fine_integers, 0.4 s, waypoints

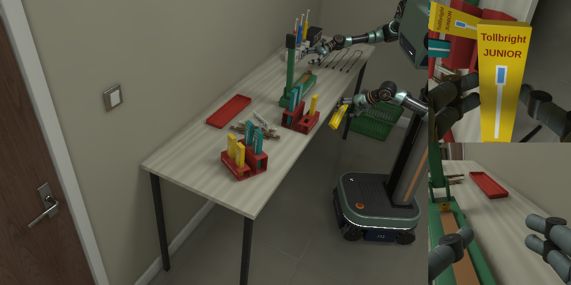R 537 -315 168, 82 52 -24, 56 -81 17, 51, tips 0 -35 146, 12 34 147, -12 34 147. L 425 220 148, 61 -35 -71, -73 11 -68, 35, tips 0 26 146, 12 -26 146, -12 -26 146. Base. Camera 905 1780 1130, 7 -79 -61, -100 -9 0
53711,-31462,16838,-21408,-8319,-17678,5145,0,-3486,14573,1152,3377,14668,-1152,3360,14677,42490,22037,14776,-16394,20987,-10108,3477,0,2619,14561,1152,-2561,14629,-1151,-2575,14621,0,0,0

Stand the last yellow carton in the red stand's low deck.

53706,-31443,16863,-21412,-8320,-17681,5224,0,-3486,14576,1152,3357,14672,-1151,3392,14680,42492,22058,14820,-16401,20989,-10124,1984,0,1596,14267,1151,-1798,14452,-1151,-1749,14423,71,-2888,246
